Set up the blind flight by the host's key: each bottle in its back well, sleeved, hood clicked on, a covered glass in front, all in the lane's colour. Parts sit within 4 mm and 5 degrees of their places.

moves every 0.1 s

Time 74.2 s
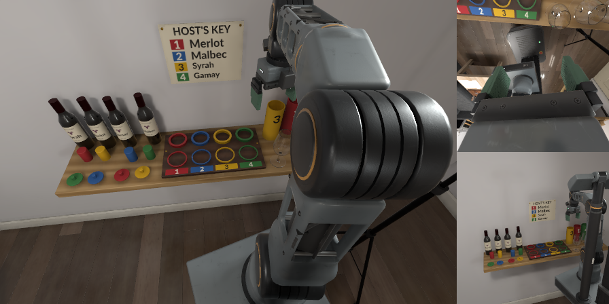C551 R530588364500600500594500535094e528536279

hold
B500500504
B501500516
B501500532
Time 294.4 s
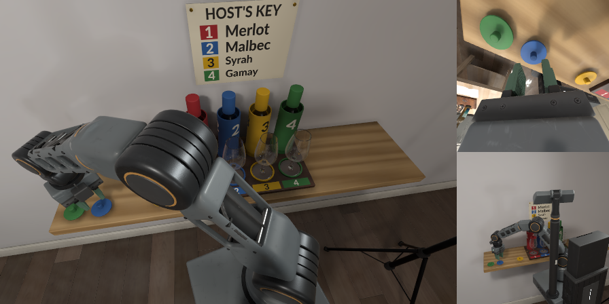C551 R407633316500600500566500575032e481553288

R500518502
R500522501
R500519500
R500513500
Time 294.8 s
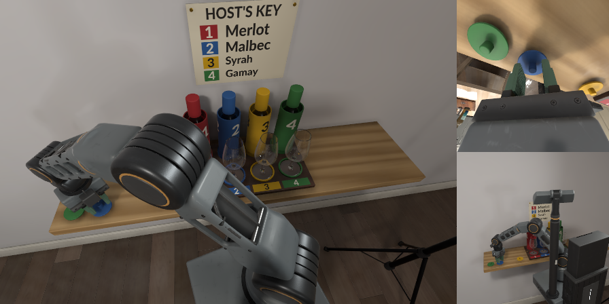C551 R407642317500600500566500575032e479556289

R501507500
hold
R500500500
R500499500500500500468
hold
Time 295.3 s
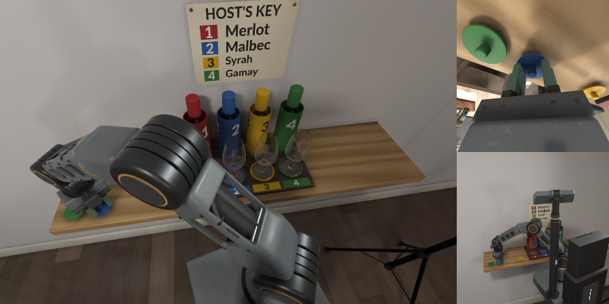C551 R407644317500600500566500575032e478556290

hold
hold
hold
hold
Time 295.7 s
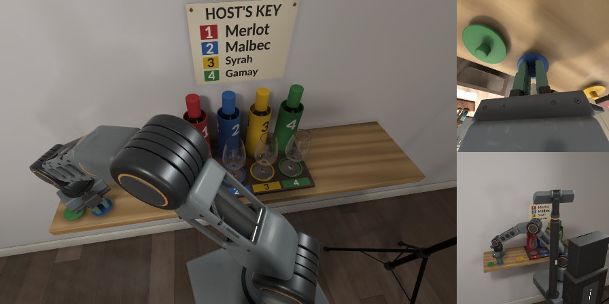C551 R407644317500600500566500575013e478556289

hold
hold
R500494500
R500487500
R500477500
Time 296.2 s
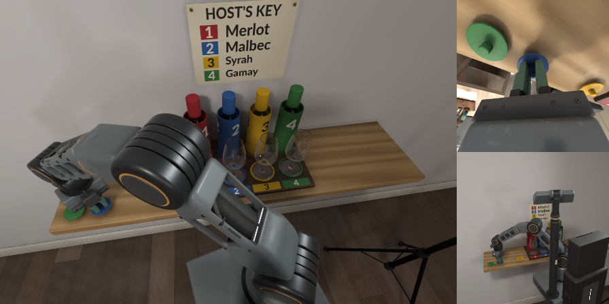C551 R408642317500600500566500575013e479555289

R500468500
R501458500
R503451501
R509450503
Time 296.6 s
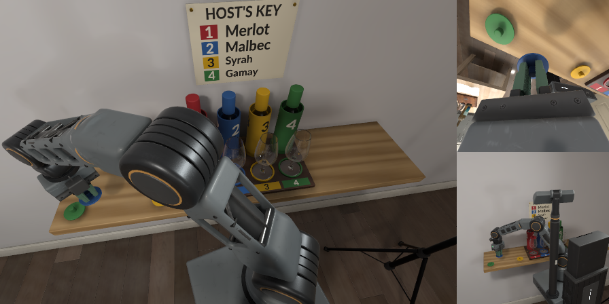C551 R408623317500600500566500575013e484551287

R517452505500501500500
R527458507500503500500
R536466510500505500500
R543475512500507499500
